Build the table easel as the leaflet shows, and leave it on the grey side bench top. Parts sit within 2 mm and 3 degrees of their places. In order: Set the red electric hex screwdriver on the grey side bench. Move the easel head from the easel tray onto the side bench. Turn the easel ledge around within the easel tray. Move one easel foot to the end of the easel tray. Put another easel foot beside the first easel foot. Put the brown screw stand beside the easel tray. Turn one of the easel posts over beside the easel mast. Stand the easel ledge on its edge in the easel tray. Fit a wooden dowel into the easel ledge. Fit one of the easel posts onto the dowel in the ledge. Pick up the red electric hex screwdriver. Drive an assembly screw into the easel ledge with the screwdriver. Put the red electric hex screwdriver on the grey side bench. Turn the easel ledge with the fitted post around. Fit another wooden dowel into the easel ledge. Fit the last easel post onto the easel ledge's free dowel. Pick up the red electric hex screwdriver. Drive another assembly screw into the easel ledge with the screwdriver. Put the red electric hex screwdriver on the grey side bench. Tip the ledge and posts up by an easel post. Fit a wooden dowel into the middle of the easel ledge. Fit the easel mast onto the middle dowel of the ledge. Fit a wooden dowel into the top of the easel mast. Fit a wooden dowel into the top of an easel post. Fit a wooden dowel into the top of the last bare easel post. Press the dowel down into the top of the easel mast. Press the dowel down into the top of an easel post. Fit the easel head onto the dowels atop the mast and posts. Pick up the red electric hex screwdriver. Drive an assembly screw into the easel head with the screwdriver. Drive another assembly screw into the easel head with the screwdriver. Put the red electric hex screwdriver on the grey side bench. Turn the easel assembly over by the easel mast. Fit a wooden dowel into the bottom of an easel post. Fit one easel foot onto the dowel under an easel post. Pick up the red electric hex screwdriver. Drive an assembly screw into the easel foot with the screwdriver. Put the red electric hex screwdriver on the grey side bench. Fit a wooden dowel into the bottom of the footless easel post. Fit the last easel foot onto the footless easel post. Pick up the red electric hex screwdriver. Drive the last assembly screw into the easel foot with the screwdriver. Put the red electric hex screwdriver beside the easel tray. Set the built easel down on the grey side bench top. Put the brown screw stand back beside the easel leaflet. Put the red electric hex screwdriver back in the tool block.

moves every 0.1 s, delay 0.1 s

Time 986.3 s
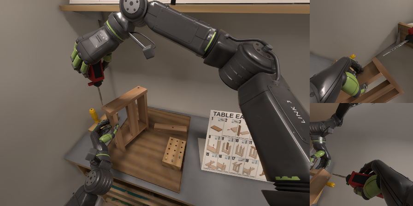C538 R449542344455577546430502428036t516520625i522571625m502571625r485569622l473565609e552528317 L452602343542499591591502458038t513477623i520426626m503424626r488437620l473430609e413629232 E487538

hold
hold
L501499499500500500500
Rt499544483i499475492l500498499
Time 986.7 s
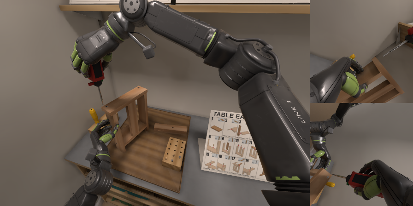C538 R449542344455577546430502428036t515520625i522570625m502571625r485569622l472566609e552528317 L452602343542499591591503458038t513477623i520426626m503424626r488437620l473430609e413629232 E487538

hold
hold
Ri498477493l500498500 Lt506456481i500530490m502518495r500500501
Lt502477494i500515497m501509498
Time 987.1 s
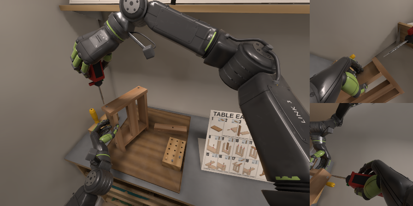C538 R449542344455577546430502428036t513519625i524569626m502571625r485569622l472565609e552528317 L452602343542499591591503458038t513477623i520426626m503424626r488437620l473430609e413629232 E487538

Lt500501500i500499500m499500500r500499500
Lt500502500i500497500m499497500r500497500l500497500
Ri497478493m501485495r501496499l500499500 Lt500504500i500495500m499494500r500495500l500495500
Lt501513500i500489499m500487500r500485501l500485500
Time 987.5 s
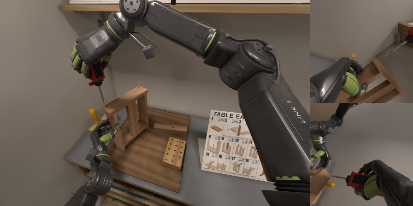C538 R449542344455577546430502428036t513519625i524569626m503572625r485570622l471565609e552528317 L452602343542499591591502458043t513480624i520424626m502421625r488434620l473427609e413629232 E487538

Lt501513500i500487499m501488500r500484501l500489500
Lt501508500i501489499m502492500r500486501
Li501500500m501502500l500496500
Ri497478492r501496499 Lt501499501m500505500
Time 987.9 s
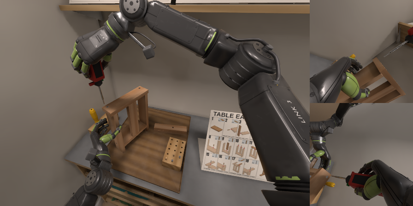C538 R449542344455577546430502428036t513519625i524569626m503572626r486570622l471565609e552528317 L452602343542499591591502458066t514492624i521411625m504411625r488417622l473415609e413629232 E487538

Li500504501m500504500
Ri498477492 Li500502500r500499500
Rl499500500
hold
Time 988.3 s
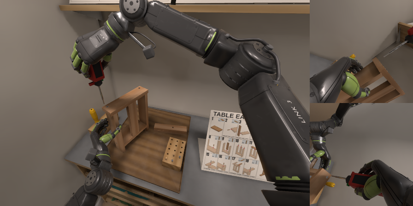C538 R449542344455577546430502428036t513519625i523569626m503572626r486570622l471566609e552528317 L452602343542499591591502458060t515491625i521416625m504415625r488415622l473413609e413629232 E487538

hold
hold
L501499499500500499500
hold
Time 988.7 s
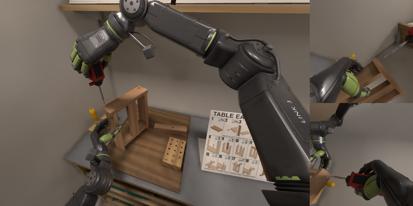C538 R449542344455577546430502428036t512519625i524569626m503572626r486570622l470566609e552528317 L452602343542499591591502458060t515491625i521416625m504415625r488415622l473413609e414629232 E487538

hold
R503498488 L497499491
R506499478 L493500483
R512502469499500498500 L492500480
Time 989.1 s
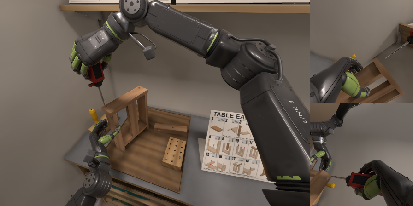C538 R450542340455577546430502428036t512519625i524569626m503572626r486570622l470566609e555528316 L451602339542499591591501458060t515491625i521416625m504415625r488415622l473413609e412629228 E487538

R518507465497499496500e520496497 L493499483
R525516469495497493500e522501498 L495499488
R532525477494495490500r500496500l501499500e521507500 L498500493
R536531483492494488500e519511501
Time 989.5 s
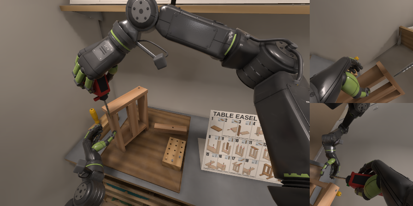C538 R461550327461583539433505425036t512519625i524569626m503572626r486571622l470566609e564528316 L448603335542499591591502458060t515491625i521416625m504415625r488415622l473413609e409628224 E487538

R537533487491495487500e518513501
R537533488491495487500e516513501
R536533487492494487500e515512500
R536533487492494487500e514513500
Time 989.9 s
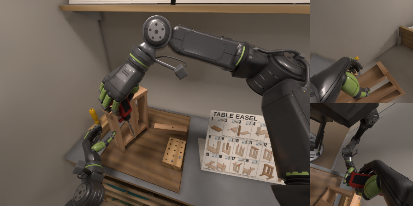C538 R477565321476593526441507420036t512519625i524569626m503572626r485570622l470567609e572533316 L448603334542499591591501458060t515491625i521416625m504415625r488415622l473413609e408628223 E487538

R536533488491494487500e513514500
R536533488491495487500
R536533488492495487500 L500499499
R536533488492494487500
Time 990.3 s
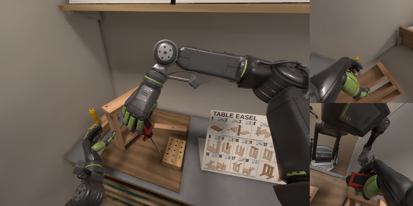C538 R493581316493599512449507414036t512519625i524569626m503572626r485570622l470567609e578540315 L448602334542499591591501458060t515491625i521416625m504415625r488415622l473413609e408628223 E487538

R535533488492494487500e510513499
R535533487492495486500e509513499
R535533487492495487500e508514499
R535533488492494487500e507514499
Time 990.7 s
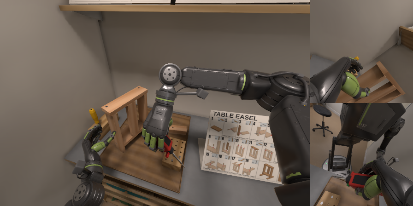C538 R509596311512599500458505410036t512519625i524569626m503572626r485570622l470567609e582546315 L448603334542499591591501458060t515491625i521416625m504415625r488415622l473413609e408628223 E487538

R535534488492494487500m501484494r501495499e506514499
R535534487492495487500e505515499
R535533487492495487500e507516498
R535533487492494487500e504515499
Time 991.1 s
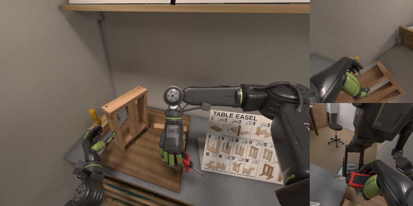C538 R526611305531594489466501406036t512519625i524569626m503572626r485570622l470567609e585553314 L448602334542499591591502458060t515491625i521416625m504415625r488415622l473413609e408628223 E487538

R535534487492494487500
R535534487492495487500
R535535487492495487500
R535533488493494488500
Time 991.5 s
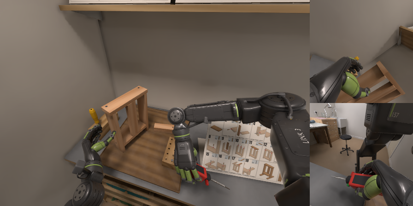C538 R542627300550584481473494404036t512519625i524569626m503572626r485570622l470567609e586561313 L448602334542499591591502458060t515491625i521416625m504415625r488415622l473413609e408628223 E487538

R534532488493494488500e498518499
R530528489494495489500e496515500
R524524490495496491500e495515500
R518518492496497493500e498511499
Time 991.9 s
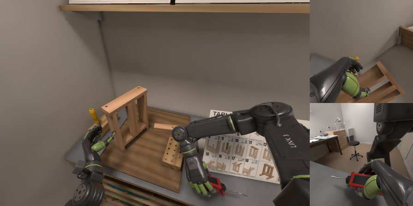C538 R556640295565573478479489403036t511519625i524569626m503572626r485570622l470567609e585569313 L448603335542499591591502458060t515491625i521416625m504415625r488415622l473413609e408628223 E487538

R512511495497498495500
R507506497
R504503497499499499500
R502501498500500499500
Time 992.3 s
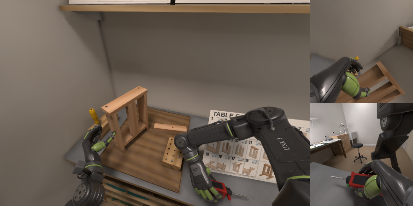C538 R560644294569569477481486403036t511519625i524569626m503572626r485570622l470567609e585572313 L448603335542499591591502458060t515491625i521416625m504415625r488415622l473413609e408628223 E487538

R500499499
hold
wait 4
R498498499 L499499499
hold
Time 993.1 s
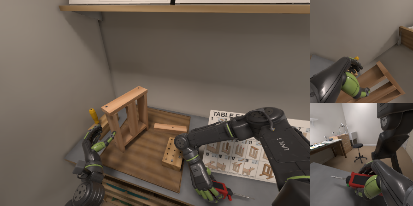C538 R560645294569569477480487403036t511519625i524569626m503572626r485570622l470567609e585572313 L448603335542499591591502458060t515491625i521416625m504415625r488415622l473413609e408628223 E487538

hold
hold
R500503499503501499500 L499499498
R500507499505502497500
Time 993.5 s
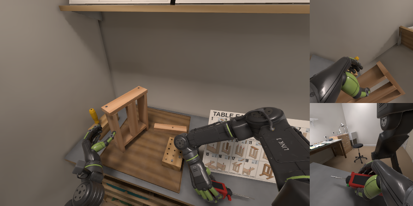C538 R560645294569569477480487403036t511519625i524569626m503572626r485570622l470567609e585572313 L448603335542499591591502458060t515491625i521416625m504415625r488415622l473413609e408628223 E487538

R501508499506502497500
R500506499506502498500
R500504499504502498500
R500502499t504545483r501494499l500499500
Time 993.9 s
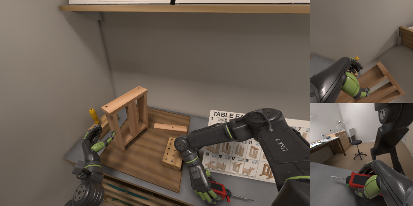C538 R560649294571567480477496403036t511519625i524569626m503572626r485570622l470567609e584574313 L448603334542499591591502458060t515491625i521416625m504415625r488415622l473413609e408628223 E487538

R500500500501500500500
R499498500501500500500
R499498499
hold
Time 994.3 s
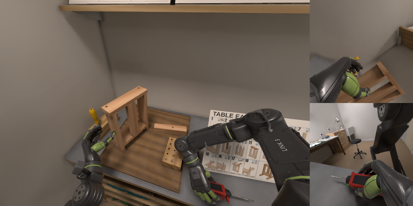C538 R560649294572567481476498403036t512519625i524569626m503572626r485570623l470567610e584574313 L448603334542499591591502458060t515491625i521416625m504415625r488415622l473413609e408628223 E487538

hold
R500500499
R500502499
R500503499
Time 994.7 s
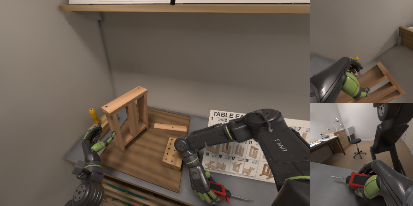C538 R560650294572567480476498403036t512519625i524569626m503572626r485570623l470567610e584574313 L448603334542499591591502458060t515491625i521416625m504415625r488415622l473413609e408628223 E487538

R500503499
R499502499
R499498499
hold
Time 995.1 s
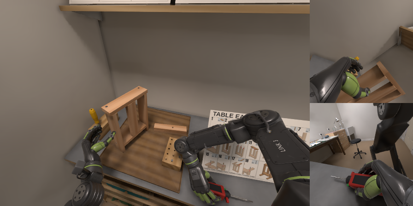C538 R560651294572567480476497403036t512519625i524569626m503572626r485570623l470567610e584575313 L448603334542499591591502458060t515491625i521416625m504415625r488415622l473413609e408628223 E487538

R500498499
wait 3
Rt503543484i498479493m501485494l499499500
R500499499t501522495i499490497m500493497r500497499l500499500
Rt500499500i500501500m500500501r500501500l500501500
Rt500498500i500502500m500502500r500503500l500503500
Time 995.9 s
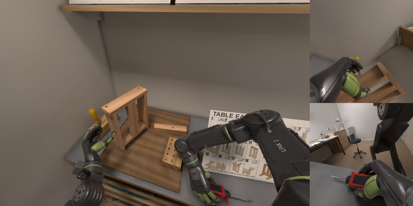C538 R560651294572567480476497403038t511518625i524569625m503572626r485571623l470567610e584575313 L448603334542499591591502458060t515491625i521416625m504415625r488415622l473413609e408628223 E487538

Rt500497499i500504500m500504500r500504500l499505500
Rt502491499i500511500m500511499r501510499l500515499
Rt504489499i499512500m500512500r501515499l502519499
Rt503494500i498509500m501506500r502509499l502515499
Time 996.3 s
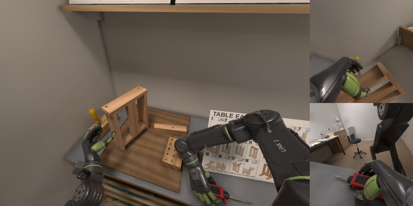C538 R561651294572567480476497403058t513509624i523580626m503583625r486582622l470582609e584575313 L448603334542499591591502458060t515491625i521416625m504415625r488415622l473413609e408628223 E487538

Rt502500500r501503500l502505500
Rt501503501i499501500r501499500l501499500
Ri499500500
Rt500502500r500499500
Rr500499500
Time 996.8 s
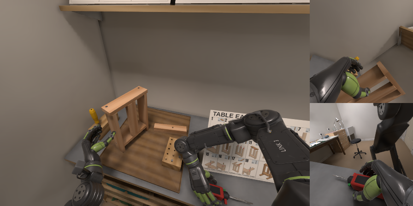C538 R561651294572567481476498403059t515510625i521584626m504584626r487584622l473586609e584575313 L448603334542499591591502458060t515491625i521416625m504415625r488415622l473413609e408628223 E487538

hold
R500493499 L497494498502502501500
R500483499 L494485498504505502500
R498473499501501500500 L489476497506508503500
R496467500502502500500t500499500i500501500m500501500r500501500l500501500 L485468497509510504500
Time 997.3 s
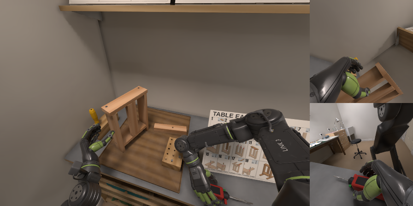C538 R560646294572567481476498403058t515510624i521584626m504584626r487584622l473586609e586571312 L446599334546496588589505454060t515491625i521416625m504415625r488415622l473413609e401624222 E487538

R493465501506503502500t500493500i500507500m500506500r500507500l500506499 L483464497510512505500
R489466503512505504500e516473495 L483461496511513505500
R487467504515506505500e515473494 L483461496511513505500
R486468504516506506500e515476492 L483461496510513505500
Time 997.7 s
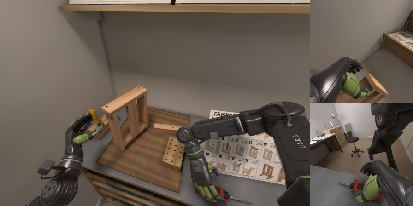C538 R557632295568572486470509405070t515504624i521590626m504589626r487590622l472592608e593561310 L440583332562487577578519440060t515491625i521416625m504415625r488415622l473413609e387613221 E487538

R485468504517507506500e513477492 L483460497511513505500
R485469505517507506500 L483461497511513505500
R485469505516507506500 L483462497511513505500
R485469504516507506500 L484461498511512506500
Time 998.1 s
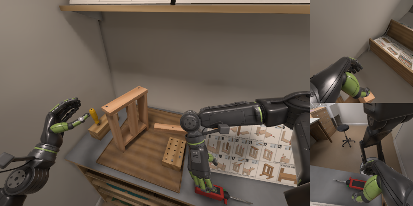C538 R550618298560580500460530413071t515504624i521590626m504590626r487591622l473592608e599551306 L433566331578482561563535430060t515491625i521416625m504415625r488415622l473413609e383608220 E487538

R486469504516506506500 L485464498510512505500
R486470504516507506500 L487467497509511504500
R484471505515508507500 L489473497507509503500e504502518
R483472506513509508500 L492479498505506503500e500498515
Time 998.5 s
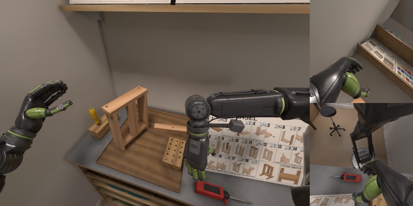C538 R543605301553584514448545428071t515504624i521590626m504590626r487591622l473592608e601544303 L427550330588480543547550427060t515491625i521416625m504415625r488415622l473413609e387612228 E487538

R483474507512510509500 L495485498504504502500e501499511
R482476508511510511500 L498491498503503501500
R482478509509511512500 L499495499
R482481509508511512500e505491493
